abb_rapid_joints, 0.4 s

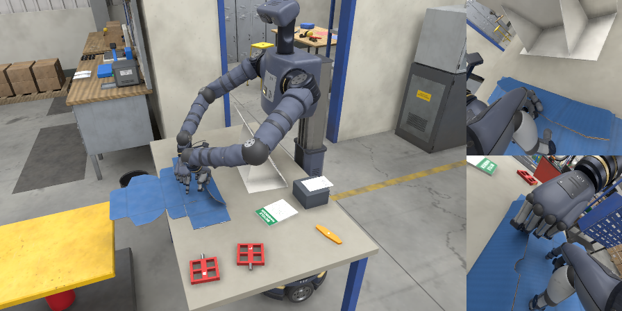R joints 59 19 -91 72 80 -36 -25, 528 28 835, 1 0 -100, 29 96 0, 60, tips 13 -4 125, 13 96 126, 6 45 63, -10 43 56, -22 42 51. L joints 63 33 -90 81 100 -67 -85, 466 117 864, 8 11 -99, 56 82 14, 24, tips 16 -16 107, 18 -65 102, 6 -44 75, -10 -41 66, -21 -39 59. Torso joints 799. Base. Camera 634 1272 1720, -22 -83 -51, -96 28 -5
T_ROB_R: MoveAbsJ [59.3,18.6,-91.2,71.7,80.0,-35.9,-25.2], vmax, fine, tool0;
T_ROB_R: g_MoveTo 60.0;
T_ROB_R: Set_thumb [12.5,-4.2,124.5];
T_ROB_R: Set_index [13.2,96.4,126.1];
T_ROB_R: Set_middle [6.1,45.3,62.7];
T_ROB_R: Set_ring [-10.5,42.7,55.9];
T_ROB_R: Set_little [-22.1,42.1,51.0];
T_ROB_L: MoveAbsJ [63.2,33.0,-90.0,80.6,100.3,-66.7,-84.8], vmax, fine, tool0;
T_ROB_L: g_MoveTo 23.5;
T_ROB_L: Set_thumb [15.8,-16.0,106.8];
T_ROB_L: Set_index [18.4,-64.8,101.7];
T_ROB_L: Set_middle [6.0,-44.3,75.0];
T_ROB_L: Set_ring [-9.8,-40.6,66.0];
T_ROB_L: Set_little [-21.4,-38.7,59.3];
Set_torso [798.8];
Set_base [0.0,0.0,0.0];

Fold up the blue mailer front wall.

T_ROB_R: MoveAbsJ [56.9,17.1,-91.4,66.9,82.6,-35.4,-30.0], vmax, fine, tool0;
T_ROB_R: g_MoveTo 44.8;
T_ROB_R: Set_thumb [15.1,14.2,126.5];
T_ROB_R: Set_index [15.0,80.0,128.3];
T_ROB_R: Set_middle [6.2,44.6,62.5];
T_ROB_R: Set_ring [-10.7,43.0,55.6];
T_ROB_R: Set_little [-21.7,42.1,51.1];
T_ROB_L: MoveAbsJ [62.7,32.2,-89.5,77.5,100.7,-66.4,-85.5], vmax, fine, tool0;
T_ROB_L: g_MoveTo 26.5;
T_ROB_L: Set_thumb [15.8,-15.7,106.6];
T_ROB_L: Set_index [15.3,-72.3,107.1];
T_ROB_L: Set_middle [6.0,-43.3,74.0];
T_ROB_L: Set_ring [-9.9,-40.8,66.2];
T_ROB_L: Set_little [-21.1,-39.1,59.1];
Set_torso [797.0];
